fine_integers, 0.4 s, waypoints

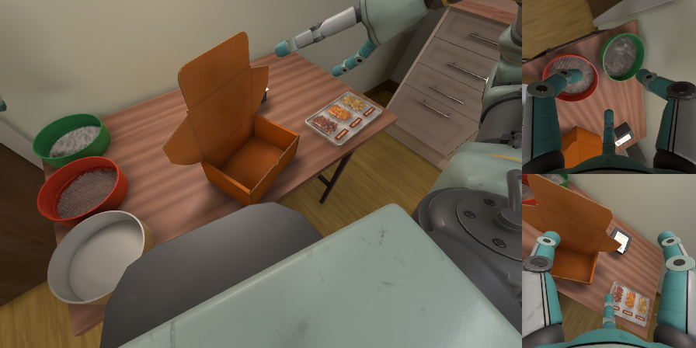R 386 -277 331, 76 31 -57, 34 -94 -6, 142, tips 0 -82 147, 71 41 147, -71 41 147. L 574 310 250, 35 -1 -94, 87 39 31, 86, tips 0 51 146, 44 -26 147, -44 -26 147. Base. Camera 88 -31 486, 50 -24 -83, -44 -90 0
38632,-27684,33144,-25787,-4174,-13234,14210,0,-8180,14669,7068,4079,14675,-7068,4079,14675,57355,30998,25007,15709,23525,2623,8623,0,5133,14642,4428,-2550,14688,-4403,-2555,14685,0,0,0

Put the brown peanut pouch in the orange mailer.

38719,-27504,33144,-25784,-4177,-13248,14210,0,-8180,14669,7068,4079,14675,-7068,4079,14675,57443,31178,24807,15710,23523,2625,8670,0,5143,14700,4458,-2571,14689,-4441,-2566,14686,-859,-1980,252
